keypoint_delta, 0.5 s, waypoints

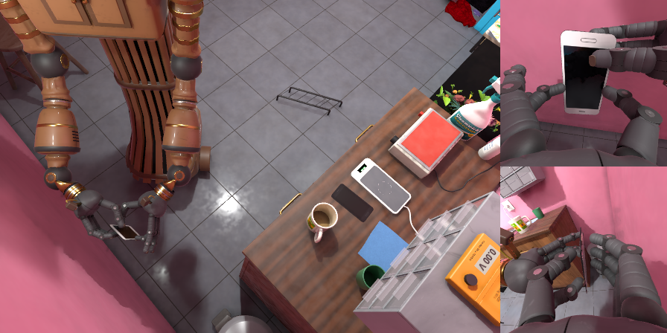R -340 1045 230, 77 17 -62, -64 28 -72, 21, tips 0 -20 145, 23 18 147, 0 18 147, -23 18 147. L -311 1091 233, -64 25 -73, -76 0 66, 54, tips 0 37 134, 23 -88 140, 0 -35 136, -23 -89 139. Camera 1873, 6 92 39, 100 -6 0

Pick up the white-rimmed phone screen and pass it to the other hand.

R502500498494503493506498507t500505500i500495500m500495500r500495500 L500500500511500491489500510t500498499i500500500m500503499r500501500
